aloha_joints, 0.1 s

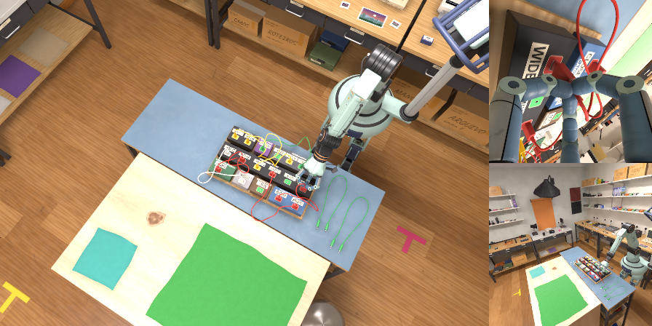R joints 8 13 131 -29 -14 24, 489 -45 89, 64 1 -77, 77 -1 64, 1, tips 0 -6 130, 9 4 133, -9 4 133. Torso joints 255. Base. Camera 1089 -24 1626, -34 -18 -92, -51 86 2
[0.138, 0.223, 2.293, -0.509, -0.242, 0.411, 0.01, 0.000, -0.006, 0.130, 0.009, 0.004, 0.133, -0.009, 0.004, 0.133, 0.255, 0.000, 0.000, 0.000]

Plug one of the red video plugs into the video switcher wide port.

[0.134, 0.243, 2.295, -0.461, -0.256, 0.365, 0.00, 0.000, 0.001, 0.125, -0.006, -0.004, 0.121, 0.006, -0.003, 0.121, 0.255, 0.000, 0.000, 0.000]
